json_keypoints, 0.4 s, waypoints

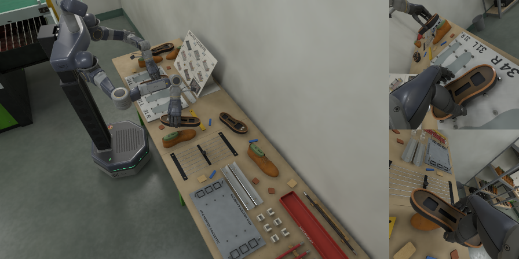R 530 -503 993, 0 0 -100, -24 -97 0, 62, tips 16 8 125, 21 84 126, 5 86 125, -13 86 121, -27 88 109. L 414 -16 913, 2 1 -100, -23 97 0, 86, tips 16 3 125, 21 -97 126, 4 -98 125, -12 -97 122, -27 -95 107. Base. Camera 456 -1459 2129, 10 61 -79, 98 -20 -2
{"right": {"points": [529.8, -502.2, 1112.7, 539.5, -463.0, 992.6, 520.2, -542.2, 992.9], "thumb": [15.7, 8.4, 124.6], "index": [20.6, 84.1, 125.6], "middle": [4.6, 85.7, 125.3], "ring": [-13.1, 86.2, 121.5], "little": [-26.8, 88.3, 109.5]}, "left": {"points": [411.6, -16.7, 1032.8, 401.3, 35.4, 913.0, 425.9, -67.3, 912.7], "thumb": [15.5, 3.5, 124.7], "index": [20.5, -96.6, 125.5], "middle": [3.8, -97.5, 125.1], "ring": [-12.0, -97.5, 121.7], "little": [-27.2, -95.4, 106.8]}, "base": [0.0, 0.0, 0.000]}

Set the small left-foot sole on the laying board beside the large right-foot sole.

{"right": {"points": [509.3, -417.5, 1112.1, 500.6, -385.5, 992.1, 518.7, -449.6, 992.2], "thumb": [16.0, 22.3, 123.6], "index": [21.1, 75.1, 124.7], "middle": [5.0, 82.8, 125.0], "ring": [-13.2, 83.7, 121.4], "little": [-27.2, 89.8, 109.4]}, "left": {"points": [435.3, 74.8, 1061.4, 425.5, 121.4, 941.6, 449.4, 30.1, 941.3], "thumb": [15.1, -2.4, 125.5], "index": [20.5, -93.1, 125.9], "middle": [3.8, -94.1, 125.3], "ring": [-12.1, -95.6, 121.7], "little": [-27.7, -96.6, 105.9]}, "base": [0.0, -0.1, 0.000]}
